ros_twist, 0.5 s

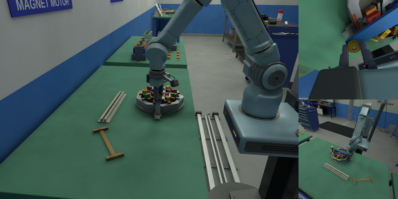R 505 58 104, 0 0 -100, -45 -89 0, 27. Base. Camera 450 920 498, 9 -90 -43, -99 -10 1

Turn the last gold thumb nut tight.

twist: {linear: {x: 0.013, y: -0.023, z: 0.000}, angular: {x: 0.00, y: 0.00, z: -2.16}}
gripper: {position: 0.000}
cmd_vel: {linear: {x: 0.000, y: 0.000}, angular: {z: 0.000}}
